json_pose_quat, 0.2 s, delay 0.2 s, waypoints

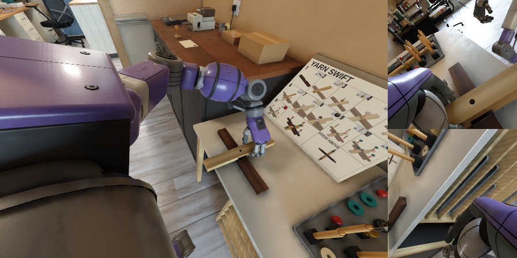R 172 -52 16, 23 96 -14, 70 -27 -66, 4, tips 15 37 124, 21 56 126, 4 57 126, -12 57 122. L 497 215 52, 0 2 -100, 17 99 2, 34, tips 15 -24 124, 23 -72 125, 6 -73 125, -10 -43 56. Base. Head 59 48. Camera 153 67 507, 34 57 -75, 86 -52 0
{"right": {"position": [0.172, -0.052, 0.016], "rotation": [0.561, -0.722, -0.224, -0.336], "gripper": 0.004, "thumb": [0.015, 0.037, 0.124], "index": [0.021, 0.056, 0.126], "middle": [0.004, 0.057, 0.126], "ring": [-0.012, 0.057, 0.122]}, "left": {"position": [0.497, 0.215, 0.052], "rotation": [0.002, -0.084, -0.996, -0.008], "gripper": 0.034, "thumb": [0.015, -0.024, 0.124], "index": [0.023, -0.072, 0.125], "middle": [0.006, -0.073, 0.125], "ring": [-0.010, -0.043, 0.056]}, "base": [0.000, 0.000, 0.000], "head": [1.028, 0.845]}

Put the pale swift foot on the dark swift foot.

{"right": {"position": [0.173, -0.053, 0.016], "rotation": [0.562, -0.720, -0.229, -0.335], "index": [0.021, 0.057, 0.126], "middle": [0.004, 0.056, 0.125], "ring": [-0.012, 0.058, 0.122]}, "left": {"position": [0.499, 0.214, 0.042], "rotation": [0.019, -0.084, -0.996, -0.009], "gripper": 0.018, "thumb": [0.018, -0.057, 0.112], "index": [0.021, -0.055, 0.120], "middle": [0.006, -0.055, 0.119]}, "base": [0.000, 0.000, 0.001]}
